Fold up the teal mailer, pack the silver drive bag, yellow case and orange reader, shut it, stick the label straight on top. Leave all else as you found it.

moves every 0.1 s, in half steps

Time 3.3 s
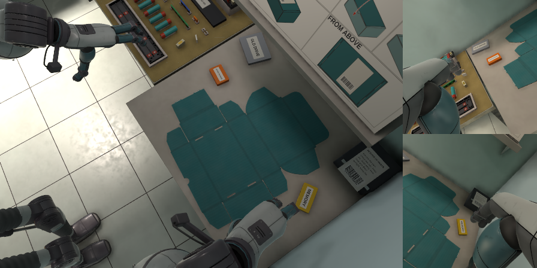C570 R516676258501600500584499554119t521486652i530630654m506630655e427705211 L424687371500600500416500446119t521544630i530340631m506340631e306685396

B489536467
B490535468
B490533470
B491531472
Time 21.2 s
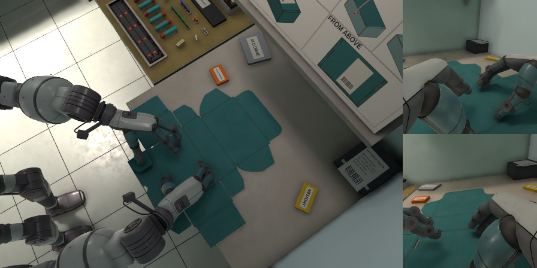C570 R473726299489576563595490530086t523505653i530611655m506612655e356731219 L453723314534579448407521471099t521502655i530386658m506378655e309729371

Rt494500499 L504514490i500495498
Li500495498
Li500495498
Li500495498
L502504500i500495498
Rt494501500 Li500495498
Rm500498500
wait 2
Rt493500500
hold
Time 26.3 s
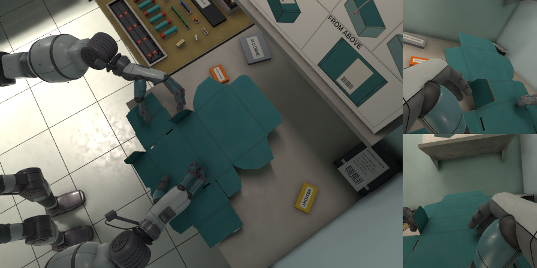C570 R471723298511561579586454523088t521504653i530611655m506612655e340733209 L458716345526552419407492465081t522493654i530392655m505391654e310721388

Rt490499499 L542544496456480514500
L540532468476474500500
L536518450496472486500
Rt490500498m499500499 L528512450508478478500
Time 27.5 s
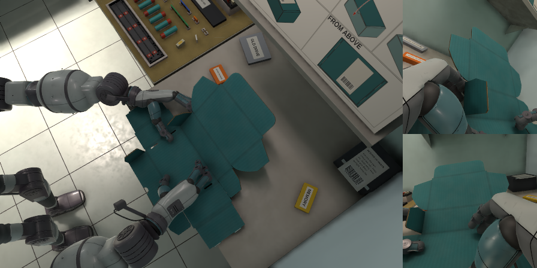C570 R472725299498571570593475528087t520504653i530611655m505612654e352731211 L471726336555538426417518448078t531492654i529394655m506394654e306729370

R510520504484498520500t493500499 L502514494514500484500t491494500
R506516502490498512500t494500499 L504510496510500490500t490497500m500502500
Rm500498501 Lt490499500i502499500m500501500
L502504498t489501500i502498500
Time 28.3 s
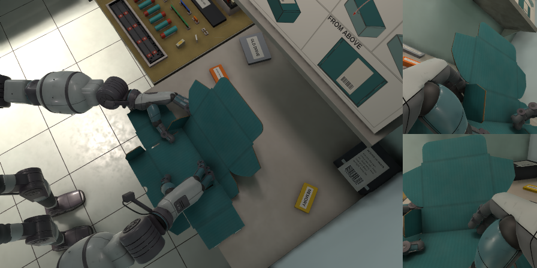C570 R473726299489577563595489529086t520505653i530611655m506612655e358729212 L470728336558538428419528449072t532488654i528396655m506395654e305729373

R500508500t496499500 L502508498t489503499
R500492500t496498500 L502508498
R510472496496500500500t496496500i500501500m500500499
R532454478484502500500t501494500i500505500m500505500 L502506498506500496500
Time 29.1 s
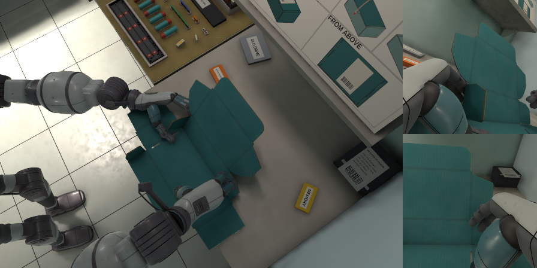C570 R489710287488591539597502526099t521498653i530618655m506618655e381719208 L471728336558538428419528449073t533488653i528395655m506395654e305729373

R572454454458508504500
R562482466474504502500
R552512478490500500500
R542536492
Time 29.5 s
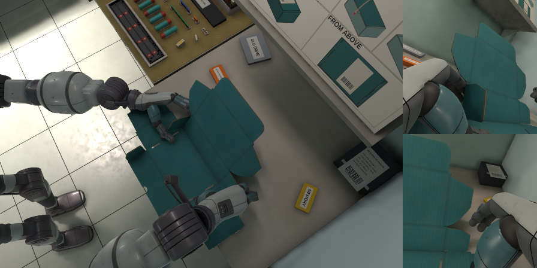C570 R500707280487596524597507523099t521498653i530618655m506618655e396708208 L471728336558538428419528449073t533488653i528395655m506395654e305729373

R534538500
R518526502
hold
hold
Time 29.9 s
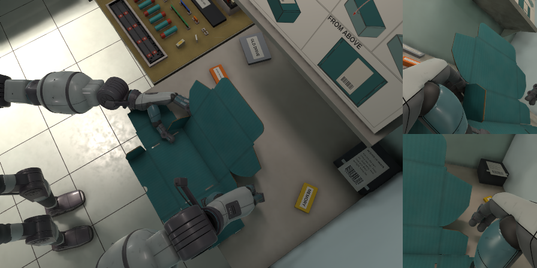C570 R505712280487596524597507523099t521498653i530618655m506618655e397708208 L471728336558538428419528449073t533488653i528395655m506395654e305729373

hold
R498524506 L502508498
R492542512500502500500 L502510498
R486544520
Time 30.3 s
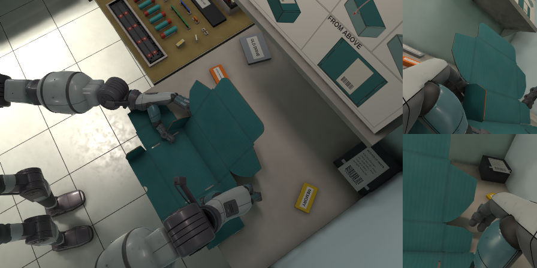C570 R503718282488596524597507522099t521498653i530618655m506618655e395709209 L471728336558538428419528449073t533488653i529394655m506395654e305729373

R482528524
R476510518
R470496508500500498500 L500508498
R462486494500500496500
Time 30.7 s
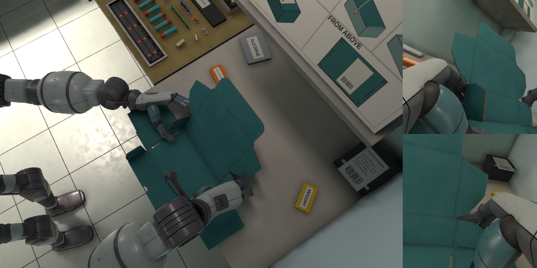C570 R497719285489596524597506522100t521498653i530620654m506618655e391712209 L471728336558538428419528449073t533488653i529394655m506395654e305729373

R454482484500500496500
R450480488502500496500i500498500
R450480502i500497500
R452484518500498498500
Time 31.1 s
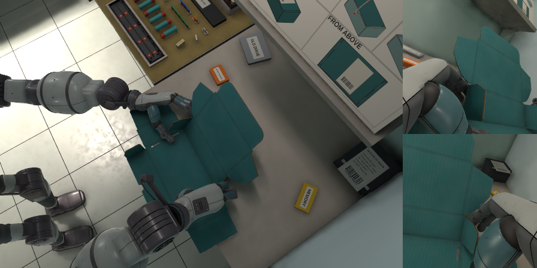C570 R488715283492597525598502521100t521498653i529620654m506618655e384716205 L471728336558538428419529449074t533489653i529393655m506395654e305729373

R456490530
R462500540i501497501
R472506546500498500500
R484514548500498498500
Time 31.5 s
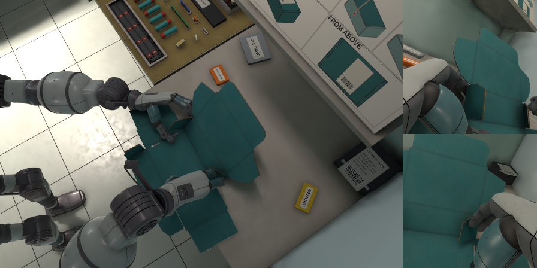C570 R479715292494597525598501522099t521498653i529616655m506618655e381718207 L471728336558538428419529449075t533489653i529393655m506395654e305729373

R496520548i501500500
R504522542502500500500
R508522538502500500500i501501500
R508514522i501502500
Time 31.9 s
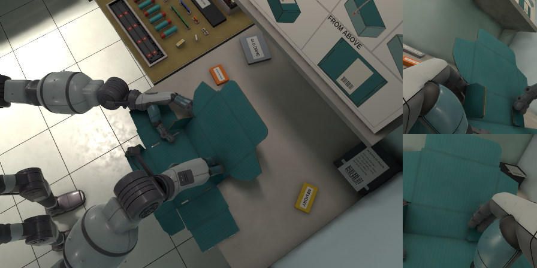C570 R480718300494597525598500522098t521498653i530614655m506618655e380720213 L471728336559538428419528449075t534489653i528392655m506395654e305729373

Lt487503500i502500500m500497500
R502506500500500500500i501505499
R502506500i501506499
R502502496i500507499
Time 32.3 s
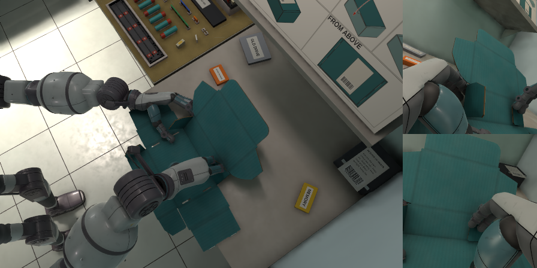C570 R480719301495597526598499522098t521498653i530614655m506618655e380720214 L471728336559538428419528448076t534488653i528391655m506392654e305729372

R496486468498504502500i500508499
R492466436498508504500
R488454412500508504500i500504499
R486456406500502500500i500499500
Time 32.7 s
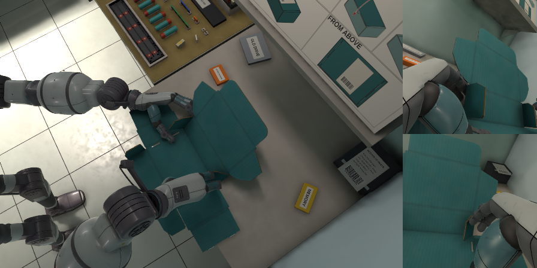C570 R478711286495597526598500517102t521498653i530622654m506618655e379719207 L471728336559538428419528448076t534489653i529392655m506392654e305729372

R478478418498498478500i499497500
R470500434496496454500i499496501
R462518442496496444500e370514398
R462522442496494444500
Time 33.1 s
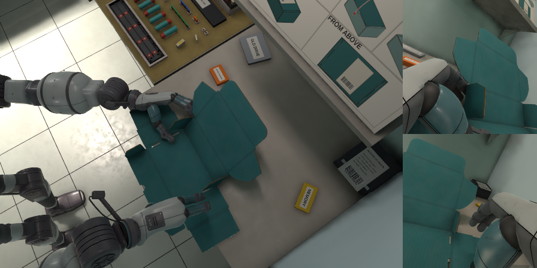C570 R473710273521595523595474520100t521498653i530619655m506618655e361721188 L471728336559538428419528449076t534488653i529392655m506392654e305729373

R464526444498494444500
R466530450498494440500
R468534456496494440500
R472546462498496460500
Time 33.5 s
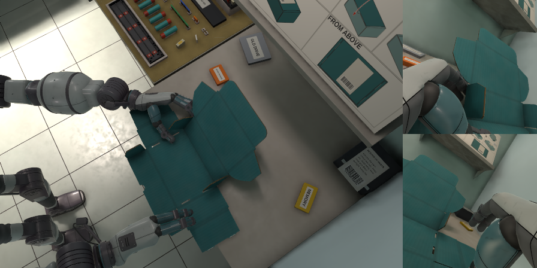C570 R467716261560576523572435526100t521498653i530618655m506618655e328722178 L471728336559538428419529449076t534488653i529392655m506392654e305729373

R480556468500500484500
R494564482
R506564498
R522548514
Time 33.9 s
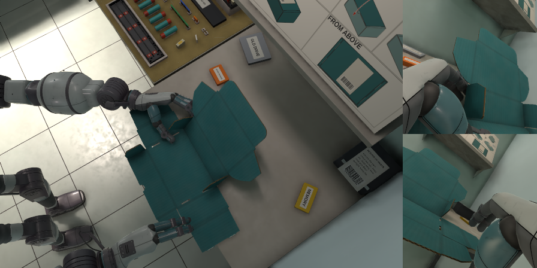C570 R466729259563574523570433525100t521498653i530618655m506618655e317723180 L471728336559538429419529449076t534488653i529392655m506392654e305729373

R538522522
R540492520498500502500
R532470512498500504500
R520452504498500504500
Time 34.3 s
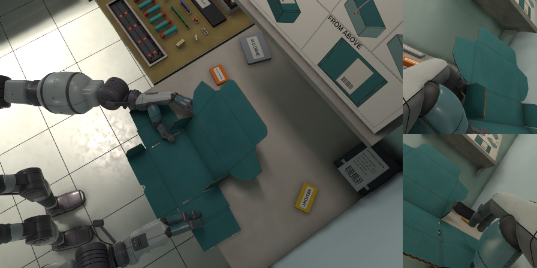C570 R473726262562575522571434526101t521497653i530618655m506618655e325725183 L471728336559538429419529448076t534488653i529391655m506392654e305729372

R512444502498500506500 Lt487501500i501503500m500504500
R506444510498500508500e548486480
R502448524498500508500t500502501
R492458536498500506500t501502501
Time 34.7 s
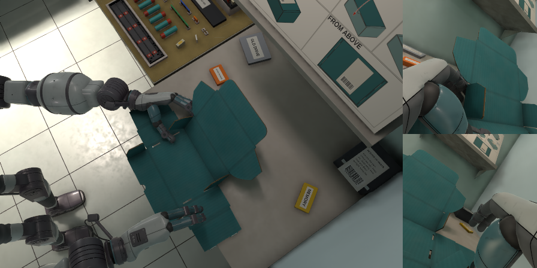C570 R474714265558578521574438527101t520496653i530618655m506618655e335723179 L471728336559538429419529448073t534487653i529392654m506396654e305729372

R482470544498500506500
R476486548498500506500
R474502550498500504500t502502501
R476516548498500504500
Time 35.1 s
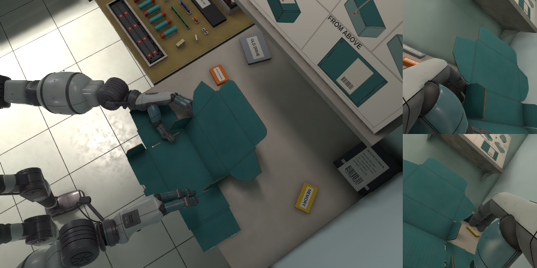C570 R468713276555581520576441528099t520499654i530618655m506618655e337726186 L471728336559538429419529449073t534487653i529392654m506396654e305729372

R482528546498500504500
R490534538498500504500
R494536530500500504500t502499500
R498522518500500504500
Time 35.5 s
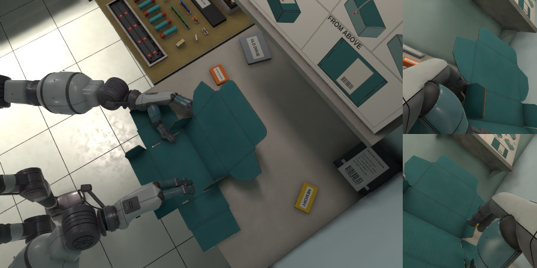C570 R466719283553583519577444529097t519500654i530618655m506618655e335729194 L471728336559538429419529449073t534487653i529392654m506396654e305729373

Rt503498499
R502506502
Rt505497499
R500502502t505496500
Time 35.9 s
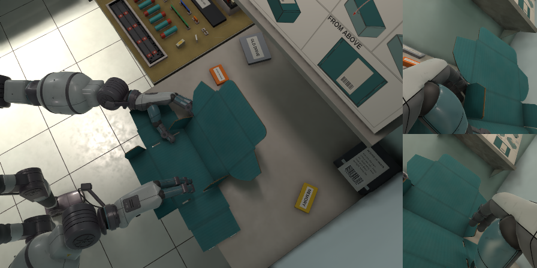C570 R466719283552583519578445529097t519500653i530618655m506618655e336729195 L471728336559538429419529449073t534487653i529392654m506396654e305729373

R484488502502502498500t506496500 L500512498
R462476504504502496500t505495500 L500514498
R434490522504502490500 L500514498
R414516544506502484500e380516544
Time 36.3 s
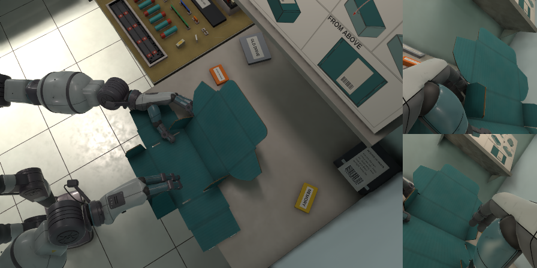C570 R458716285555581520576442528102t525496653i530618655m506618655e327731197 L471728336559538428419529449073t535487653i529392654m506396654e305729373

R414534556506500482500t498500500e368512556 Lt487504500i501500500m500496500
R426540558504500486500t497502500e396502540
R446546556504500492500e444498514
R468548552e486498502
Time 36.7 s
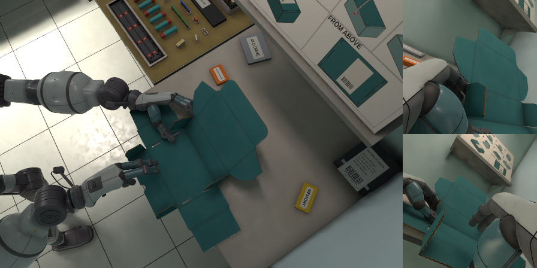C570 R441725299563574523570433525100t522497653i530618655m506618655e306732205 L471728336559538428419529449075t535487653i529391654m506392654e305729373

R498538546e524504502
R524520542500498502500e548508510
R534494528504494516500e590504482
R534468514508488532500
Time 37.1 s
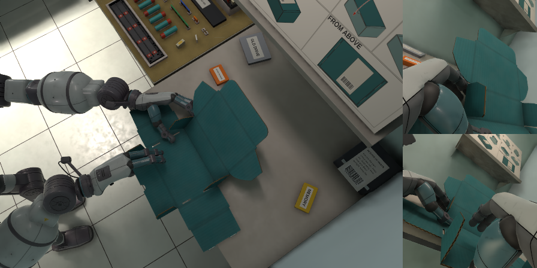C570 R445727307557578526574438525101t522496653i530618655m506618655e315733206 L471728336559538428419528449075t535487653i529391654m506392654e305729373

R532458504512482542500 L500512496
R530456502514480546500
R534462504516482550500t500506501
R538468508516484550500
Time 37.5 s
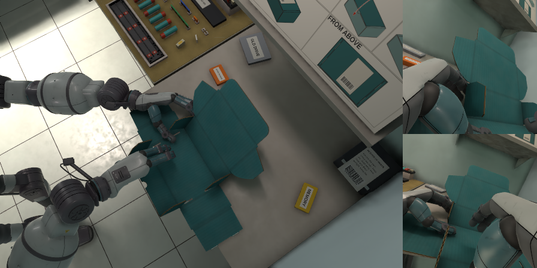C570 R450720309524588540587462530104t522493652i530618655m506618655e345728195 L471729336559538429419529448075t535486653i529390654m506392654e305729372

R544478506518488552500t499508502
R548486504518490552500
R550494504520492552500t499508502
R550504504518496552500t499508501
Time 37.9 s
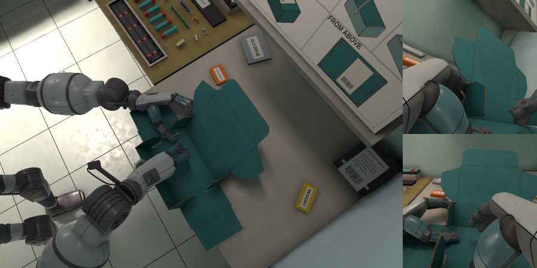C570 R456718310492586551594489533102t522496653i530618655m506618655e365722195 L471729336559538429419529448075t535486653i529390654m506392654e305729372

R542512500510498552500
R530516498500500550500t498507500
R518520498496500536500
R510522498498500518500
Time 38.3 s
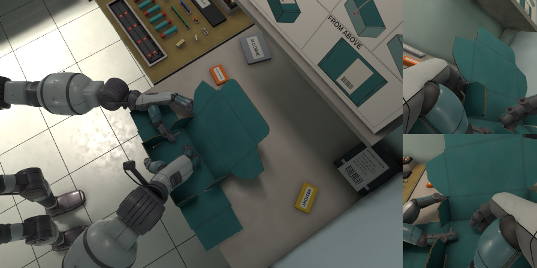C570 R461721311465577554592520533098t521499653i530618655m506618655e377718201 L471729336559538429419528448075t535486653i529390654m506392654e305729372

R504516498t499504500
Rt499503500
R502510500498500502500m499501500
hold
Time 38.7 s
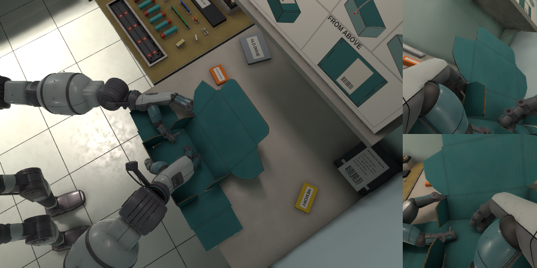C570 R462722310463576553592521533098t521499653i529618655m507617654e377718201 L471729336559538429419529448075t535486653i529390654m506392654e305729372

Rt499502501 L500510498504504498500t490506500
Rm498502500 L500502502498516506500t490507500
R502512500t499502501 L502494506494530514500t490506500i501503500
Rm497502500 L502490514492538518500t490509500i501500500m500497500e556406660
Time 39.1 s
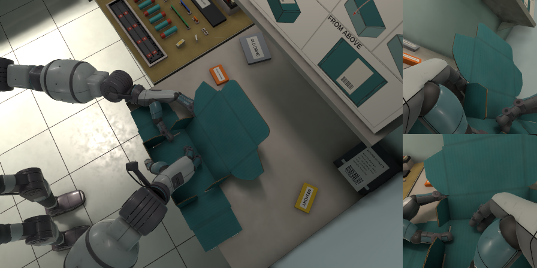C570 R462722310463576553592521533099t521498653i530618655m507617654e377718201 L471728336550538422413522456077t531489653i529390654m506392654e309723386

L502488516490538520500t490503500i501503501m500501500e552428600
Rm498503501 L498482512492532518500t491505500i501499501m500498500e540458546
Rm498504501 L494478506496526514500t495502500m499500500
L494482504498518512500t499504500i501496500m500496500
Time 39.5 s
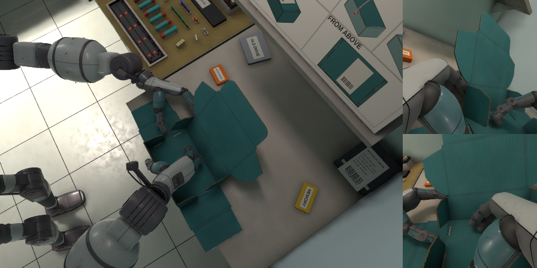C570 R462722310464576553592521533099t521498653i530618655m506617654e377718201 L469725339523538411403506477085t520495653i529388655m506390654e317712400

Rm497504501 L494486502500512510500t501501500m500497500
L494490500500506508500t502504500i502495500m500494500
Rm497504501 L492492496500500504500t501502500i502498500m500498500
Rt500503500 L492494496500498502500t501505500i503496500m500495500
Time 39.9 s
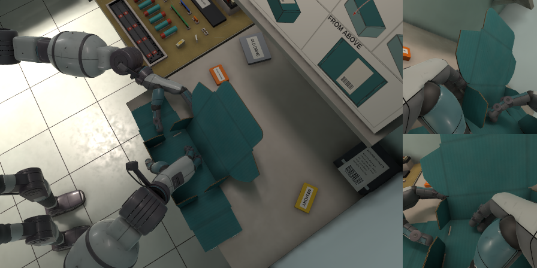C570 R462722310464576554592521533099t521498654i530618655m506617654e377718201 L467723338518539410402501480094t521498653i529382654m506386654e319709404

Rm497505501 L492494496500498502500t500502500i503499500m500498500
L490494494500498502500t500505500i503497500m500495500
Rt500502500 L488494494500496502500t500502500i502500500m500498500
L490496494500496502500t500505500i502498501m500495500
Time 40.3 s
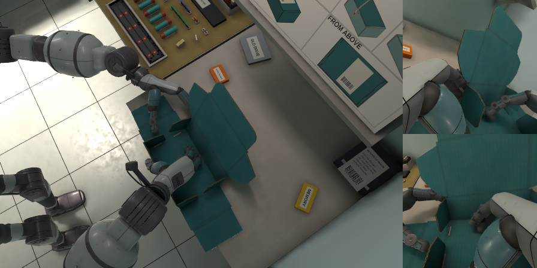C570 R462722310464576554592520533099t521499653i529618655m506617654e377718201 L465721337520539410403498477103t521503653i530376654m506381654e317708405

Rt500501500 L492498492t500502500i502501501m500498500
Rm497505501 L492500492500498500500t500504500i502499501m500495500
Rm497506501 L490502490500498498500t500503500i501501501m500498500
L488502488502498498500t500505500i501499501m500495500
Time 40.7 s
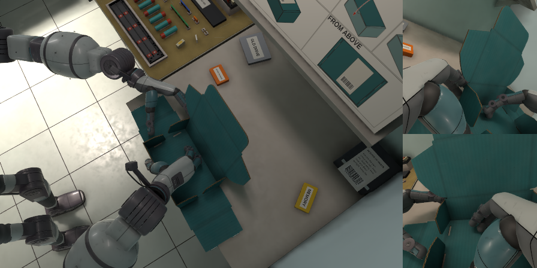C570 R462722310464577554592520533099t521498653i530618655m506617655e377718201 L463721336522539410403497475112t521507653i531371654m506377655e315709406

L490502488i500502501
L490504488500500500500t500505499i500501500m500494500
Rt500501501 L490506486500498500500i500502501m500497500
L488508486t500504498i500498499m500495499
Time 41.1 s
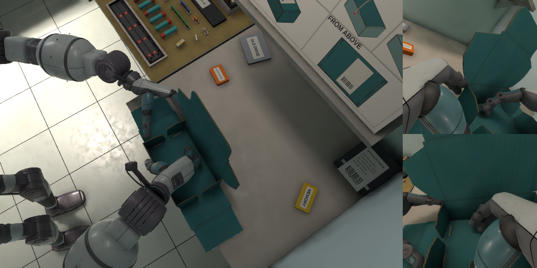C570 R462722310465577554592520533100t521497653i530618655m506618655e377718201 L461721334525539411404498473119t521512652i531370653m506372655e312710405

Rm497507500 L488506486502500500500t500503499i499497499m500501500
Rt501503501 L490506486502500500500i499501500m500498499
Rt501502501m499503500 L490506486502498500500t500502500i499502501m500498500
Rt501506501i500498500m500499500 L490506486t500504497i500499499m500493497
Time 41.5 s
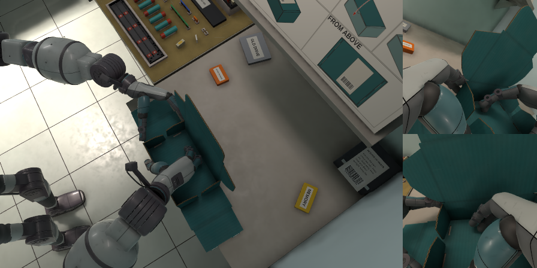C570 R462722310464576554592520533101t521496653i530618655m506618655e377718201 L459721332526540412404499471119t521515651i530365651m506369654e309711404

Rt501510501i500495501m500497500 L490506486500500502500t501505498i500500499m500496499
Rt501512501i500494501 L490504486500500502500t501502498m500495497
Rt500509501 L490504488500498500500t500505497i500500498m500495496
Rt500505501i500499500 L492506486500494500500t500508495i500496496m500491494
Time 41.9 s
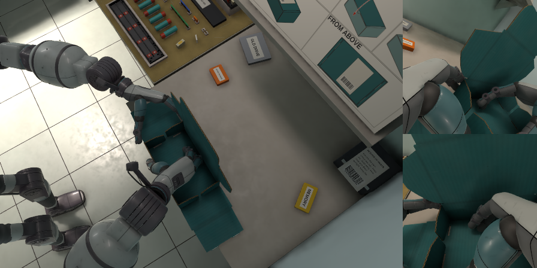C570 R462722310464576553592521533092t521502654i529612656m507617654e377718201 L456721330529540413405499468119t521521648i530360648m506361649e307713402

Rt500502500i500502499 L498508484498488498500t500511493i500493493m500488491
Rt500501500i500503499m499499501 L500508482498482496500t502509495i500493492
Rt500500499i500503500 L502508484498480496500t500505496i500495494m500496497
Ri500503500 L502506486496480496500t499502498m500501500
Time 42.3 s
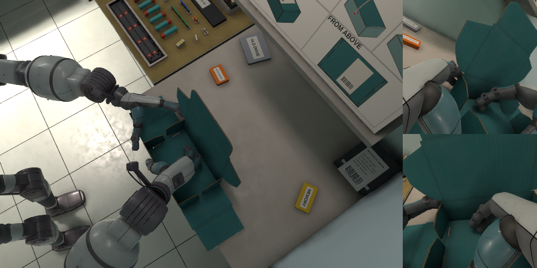C570 R462722310464576553592521533096t521499653i530616655m508615654e377718201 L457722327540537417410500457119t522531642i529350638m505351642e302721391

Rt500500501m498501500 L502506486496480496500i501500500
Rt500500501 L502506490498484496500i501502502
Li501503503m500500501
Li500504504
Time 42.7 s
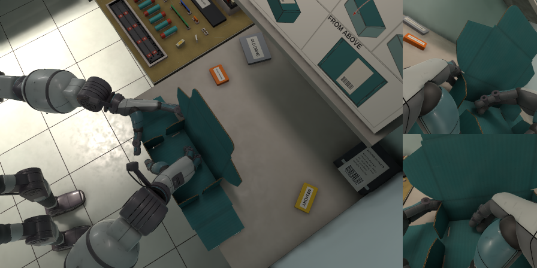C570 R462723310463576554592521533099t521497653i530617655m508615654e377718201 L458722326548535420414501449119t521531641i530349639m505353643e298728378

Rt501505501i500499500 Li500505504
Lt500501499i500501500m500501500
Lt500497501i500500499m500505503
Rt501504500 Lt500494504i500499499m500508506
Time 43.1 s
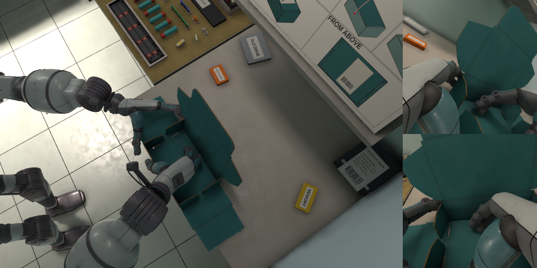C570 R462723310463576554592521533097t521498654i530616655m508615654e377718201 L458722326548535420414501449119t521530642i530348638m505355645e298728378

Rt501503500 L500502500500498500500t500491506m500510507
Ri500501500 L500500502t500490506m500499499
Rt500501500
Lt500497501
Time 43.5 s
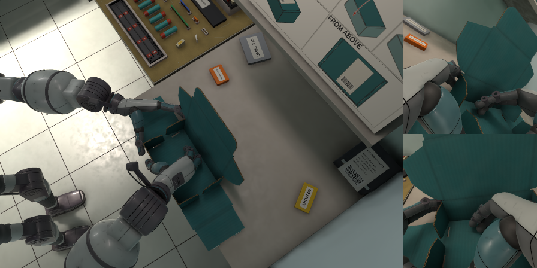C570 R462723310463576554592521533097t521498653i530617655m508615654e377718201 L458722326549535420415501448119t521520648i530347638m505355646e298728377

L500500502500498500500t501498501
Lt501498502
Rt501501501 L500504502502498500500t500496503
Ri500501500m498502501 L502506502t500500501i500503501m501501500
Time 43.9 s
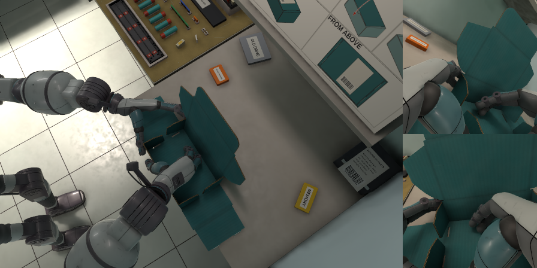C570 R462723310463576554592521533098t521497653i530617655m508615654e377718201 L458722326550535421415501447119t522520650i530347638m505355645e297729376

Rt501501500 L502506500t500493500i500510505m500506502
Lt500478503i500518508m500510503
Rt501504501i500498500m498500501 Lt500469504i499521509m500512503
Rt500503501 Lt499472504m500510502
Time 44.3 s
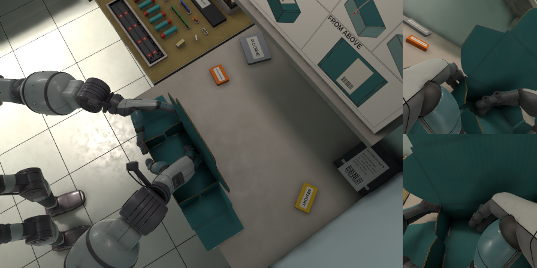C570 R462722310464576554592521533097t522500654i530617655m508617654e377718201 L457722326550535421415502447119t523510650i530361644m506361647e297729375

Rt500499499i500501499m498502500 Li500509503m500510502
R496510500t500498499 Lt499479503m500511502
R492492492t500497499 Lt498477503i500508503
R488466482500500504500t500499500i500501500m497502501 Lt498475503i500509504m500513503
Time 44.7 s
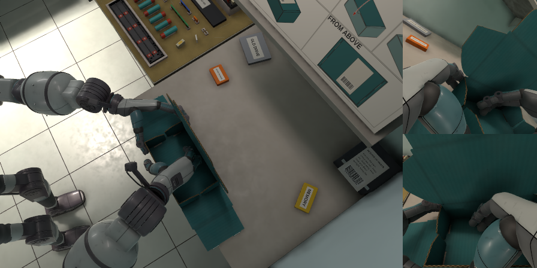C570 R461721309463576553592521533100t521498653i530618654m506619654e377718200 L458722326550535421415502447119t523509651i530361644m506361647e297729375

R488442470504512500500 Lt497475503i499510504
R488432458506526494500t500502500i500497500m500499500 Lt497474502m500515503
R492436440508534492500t500506500i500494500m501494500 L498504500i499512504m500516503
R500446420508538490500t500509500i500491500m501491500 Lm500516504
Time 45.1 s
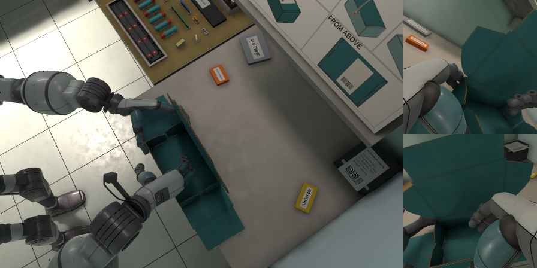C570 R460708301476575562597517518096t522500653i530615654m505617654e371719194 L458722326550535421415502447119t523509651i530361645m506361648e297729375

R510472418510546488500t500510500i500490500m500489500 L496504502t497473503
R514498424514556486500t500511500i500489500m500489500 L492504506500498502500
R520516420516558484500t500511500i500489500m500489500 L488504510
R526524408514558484500t500511500i500489500m500489500 L486506512500496500500t498470502i500511504m500516503
